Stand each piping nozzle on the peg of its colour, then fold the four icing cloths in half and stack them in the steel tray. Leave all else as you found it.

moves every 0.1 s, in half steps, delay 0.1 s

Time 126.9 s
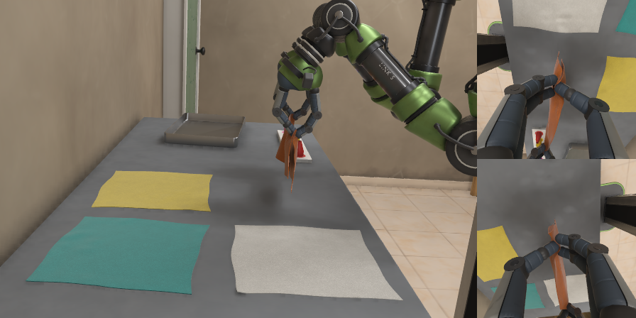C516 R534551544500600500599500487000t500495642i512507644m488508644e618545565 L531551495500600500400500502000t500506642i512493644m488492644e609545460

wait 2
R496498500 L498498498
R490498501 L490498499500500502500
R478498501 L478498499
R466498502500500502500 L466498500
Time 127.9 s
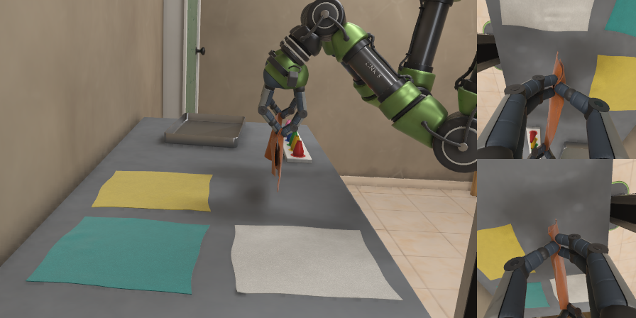C516 R525551544499600500599501487000t500495642i512507644m488508644e612545563 L522551495499600500400499502000t500506642i512493644m488492644e604545463

R418494503 L418494501500500506500
R416494503500500506500 L416494501500500506500
R414494503500500506500 L414494501500498506500
R414496503500500506500 L414494503500498506500
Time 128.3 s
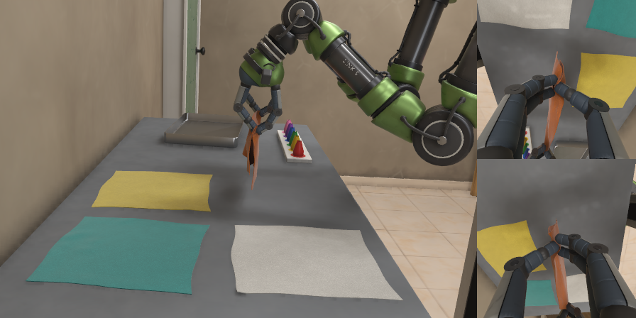C516 R512550544497600500599503488000t500495642i512507644m488508644e602543561 L508550496497600500400497502000t500506642i512493644m488492644e595543466

R412494503500500506500 L414494503500500506500
R412494503500500506500 L414494503500500506500
R412494503500500506500 L414494501500500506500
R414494503500500506500 L414494501500500506500
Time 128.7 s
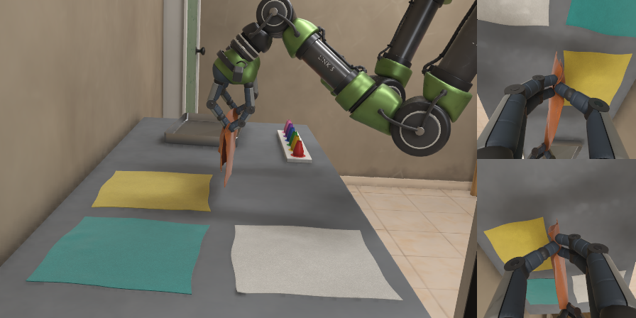C516 R498550545494600501599506488000t500495642i512507644m488507644e592540559 L494550497494600501400494502000t500506642i512493644m488492644e585540469

R414494503500500506500 L414494501500500506500
R414494503500500506500 L414494501500500506500
R412494503500500506500 L414494501500498506500
R412494503500500506500 L414494501500498506500
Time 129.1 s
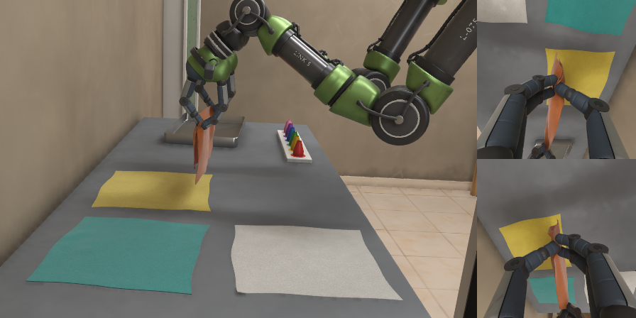C516 R483549545492600501599508488000t500495642i512507644m488507644e582536558 L480549497492600501400492502000t500506642i512493644m488492644e576535471

R414494503500500506500 L416494503500500506500
R416494503500498506500 L418494503500500508500
R422496503500498506500 L422494503
R428496502500500506500 L428494500500500506500
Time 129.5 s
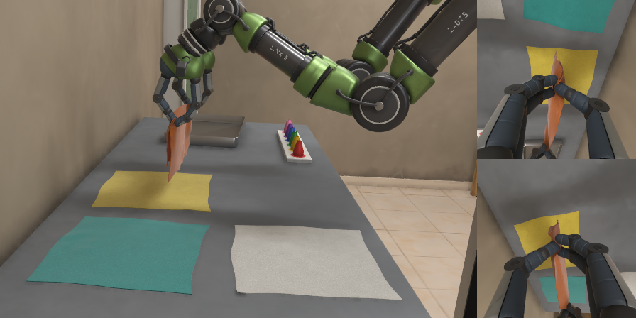C516 R469548546490599501599510489000t500495642i512507644m488507644e572530557 L466549497489599501401489501000t500506642i512493644m488492644e567530472

R438496504500500506500 L438496502
R446494503 L448496501500500504500
R460496502 L462496500
R474496502 L474496500
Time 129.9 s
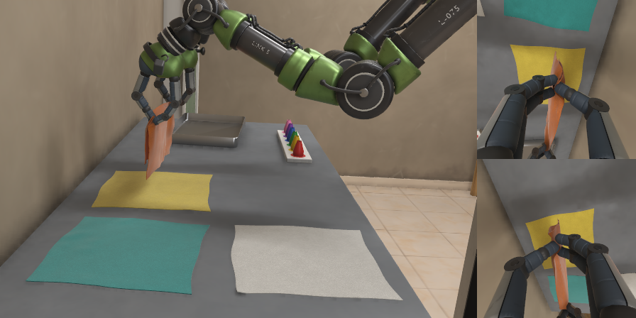C516 R459548546487599501599513489000t500495642i512507644m488507644e565525557 L456548498487599501401487501000t500506642i512493644m488492644e559525474

hold
R496498500500500502500 L496498500500500502500
L500498500
hold
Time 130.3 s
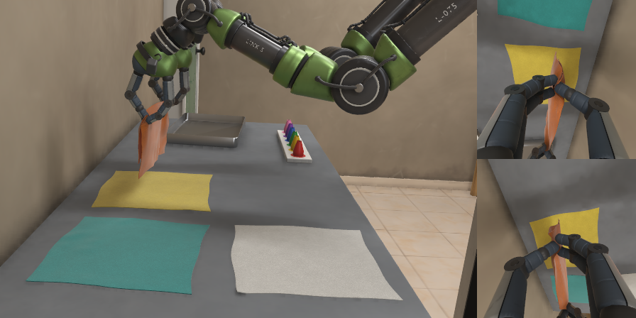C516 R456548546487599501598513489000t500495642i512507644m488507644e562523556 L453548498486599501401486501000t500506642i512493644m488492644e557523474

hold
hold
hold
hold
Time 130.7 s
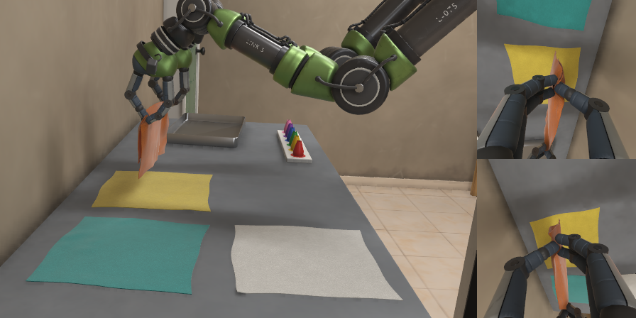C516 R456548546486599501598514489000t500495642i512507644m488507644e562523556 L453548498486599501401486501000t500506642i512493644m488492644e557523474

B500498500
B501494500
B502487500
B502479499
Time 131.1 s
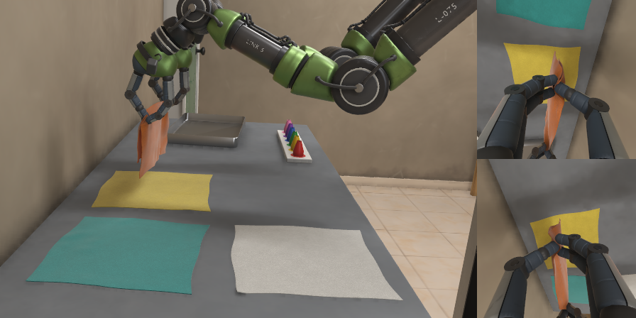C516 R456548547486599501598514489000t500495642i512507644m488507644e562523557 L453548499486599501401486501000t500506642i512493644m488492644e557523475

B503470499
R503498510 B504463499
B504457499
B504452498
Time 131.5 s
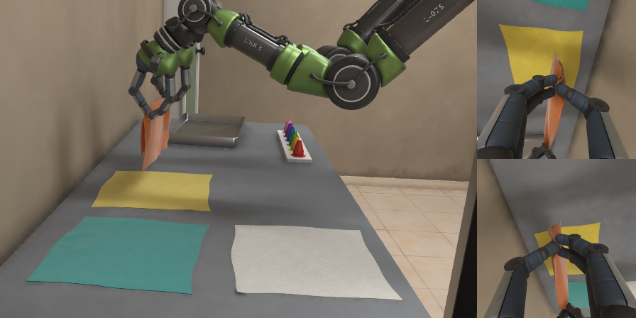C516 R455548561486599501598514489000t500495642i512507644m488507644e562523569 L452548513486599501401486502000t500506642i512493644m488492644e556523487

B505446498
B506441498
B507437499
B507434498
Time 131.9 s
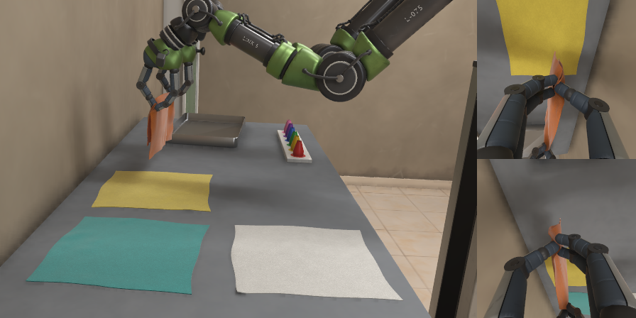C516 R455548585486599502598514488000t500495642i512507644m488507644e561523592 L451548537486599501401486502000t500506642i512493644m488492644e556523509

B507431498
B507428498
B508427498
B508428498
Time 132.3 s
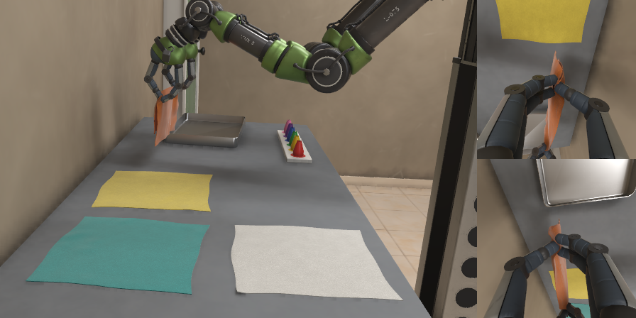C516 R454548616486599501598514488000t500495642i512507644m488507644e561523621 L450548568486599501401486503000t500506642i512493644m488492644e554523539

B507429498
B507430498
B507432498
B507436498
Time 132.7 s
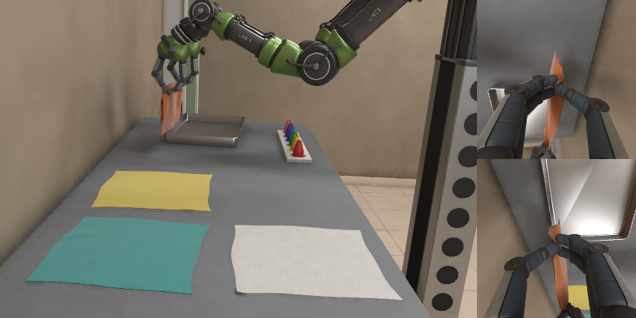C516 R454548647486599501598514487000t500495642i512507644m488507644e560523652 L449548599486599501401486503000t500506642i512493644m488492644e553523570

B506440498
B505444498
B505449498
B504455499
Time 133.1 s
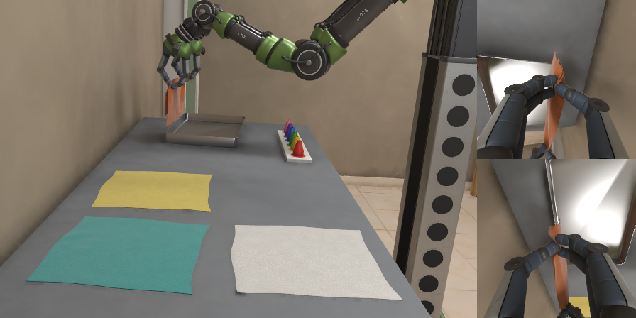C516 R453548674486599501598514486000t500495642i512507644m488507644e560523678 L449548626486599501401486504000t500506642i512493644m488492644e553523596

B504462499
B503469499
B503476499
B502483500
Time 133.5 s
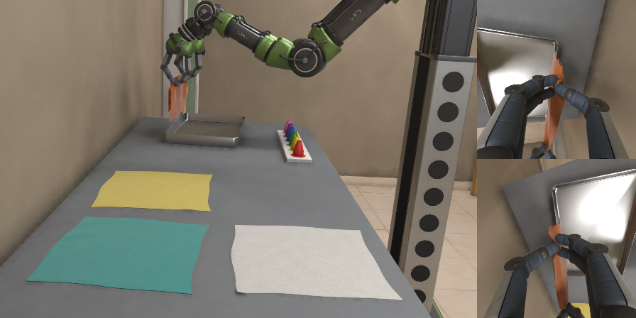C516 R453548690486599501598514486000t500495642i512507644m488507644e560523695 L449548642486599501401486504000t500506642i512493644m488492644e552523613

B501491500
hold
hold
hold
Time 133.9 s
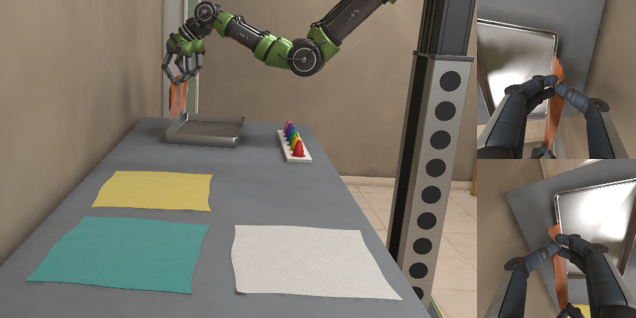C516 R453548693486599501598514486000t500495642i512507644m488507644e560523700 L449548645486599501401486504000t500506642i512493644m488492644e552523618

hold
hold
L502498502
hold
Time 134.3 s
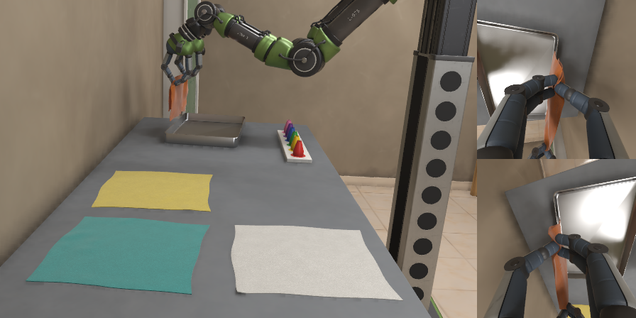C516 R453548693486599502598514486000t500495642i512507644m488507644e560523700 L449548645486599501401486504000t500506642i512493644m488492644e552523618

hold
hold
hold
L502498500
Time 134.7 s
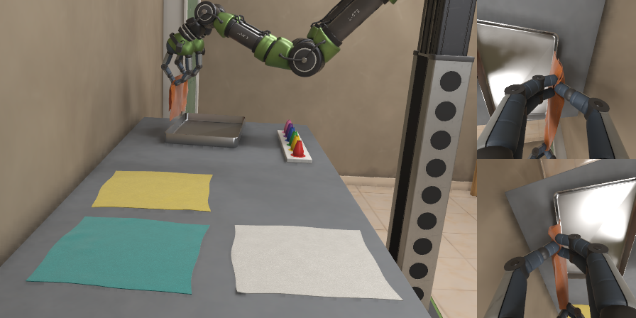C516 R453548693486599502598514486000t500495642i512507644m488507644e560523700 L449548645486599501401486504000t500506642i512493644m488492644e552523618

hold
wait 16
R504500500 L504500500
R504502500 L506502499
R508506499 L508506497
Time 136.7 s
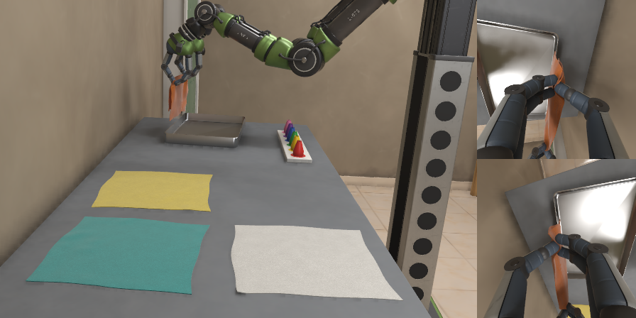C516 R453548693486599502598514486000t500495642i512507644m488507644e560523700 L449548645486599501401486504000t500506642i512493644m488492644e552523618

R510508499 L510508497
R512512499 L512512497
R514516499 L514516497
R516520499 L516520497
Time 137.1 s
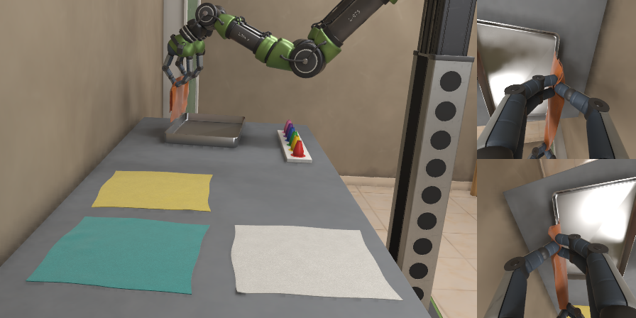C516 R454549693486599502598514486000t500495642i512507644m488507644e561524700 L450549645486599501401486504000t500506642i512493644m488492644e553524617

R516524499 L516524497
R516526499 L516526499
R516530499 L516530499
R514532499 L514532499
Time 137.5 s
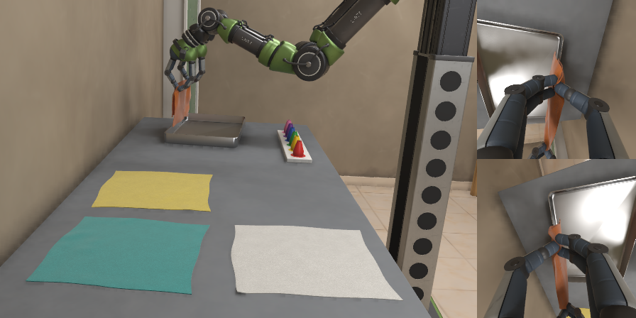C516 R456553692486599502598514486000t500495642i512507644m488507644e563526700 L452553644486599501401486504000t500506642i512493644m488492644e556526617

R512532499 L512532499
R512532499 L514532499
R514532499 L516532499
R518528498 L518528498
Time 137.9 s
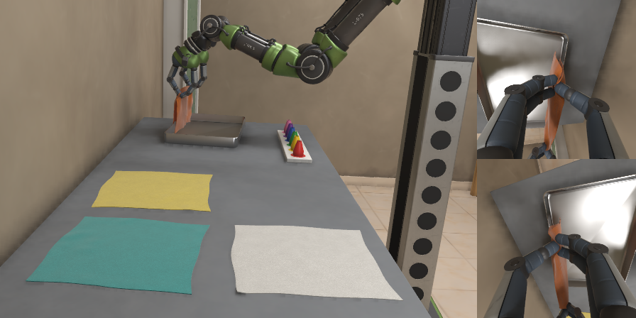C516 R458559692486599502598514486000t500495642i512507644m488507644e566528700 L454559644486599501401486504000t500506642i512493644m488492644e559528616

R520526498 L520526498
R524526498500500504500 L524526496500500504500
R526526500501500506500 L526526496501500506500
R526524500501500508500 L526524498501500508500
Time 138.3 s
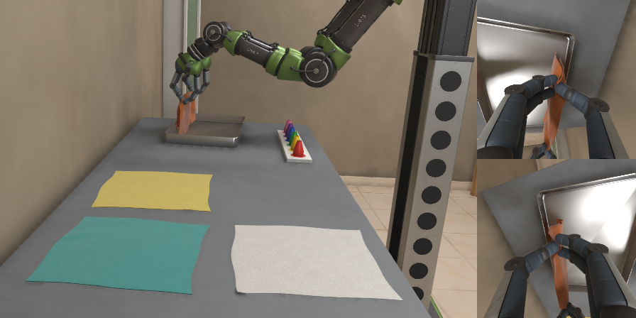C516 R461563692486599502598514486000t500495642i512507644m488507644e570530701 L456563644486599501401486504000t500506642i512493644m488492644e562530615

R528522499501500508500 L528524497501500508500
R528522497501500508500 L528524497501500508500
R528524497501500508500 L528522497501500508500
R528524497501500508500 L528522497501500508500
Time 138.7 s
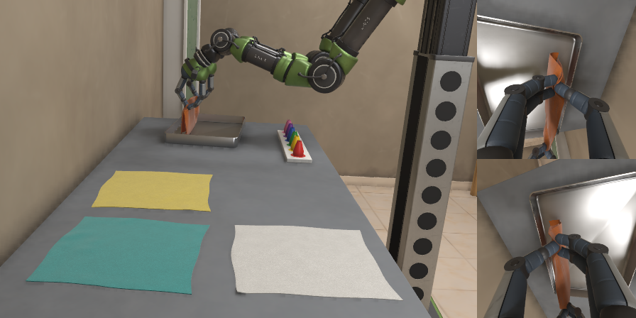C516 R465567692482598502597518486000t500495642i512507644m488507644e576534701 L460567644481598502402481504000t500506642i512493644m488492644e568534614

R528522497501500508500 L528522497501498508500
R528522497501500508500 L528524497501498508500
R528522497501500508500 L530524497501500508500
R528522499501500508500 L530522497501500508500
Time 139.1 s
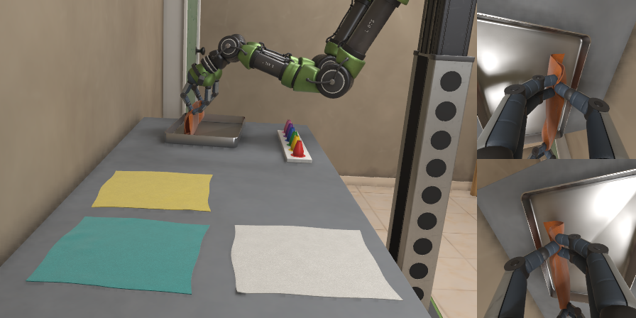C516 R469571691478597502596523486000t500495642i512507644m488507644e582537702 L464571643477597502403477503000t500506642i512493644m488492644e574537612

R530522499501500508500 L530522497501500508500
R530522497501500508500 L530522497501500508500
R530522497501500508500 L528520497501500508500
R530522497501500508500 L530522497501500508500
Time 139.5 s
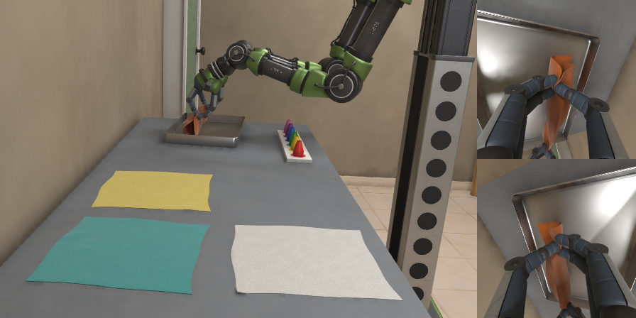C516 R473575691473596503595527486000t500495642i512507644m488507644e589540702 L469575643473596503404473503000t500506642i512493644m488492644e581540610

R530520497501500508500 L530520497501500508500
R530522497501498508500 L532522497501500508500
R530520497501498508500 L530520497501500508500
R530520499501500508500 L530520497501498508500
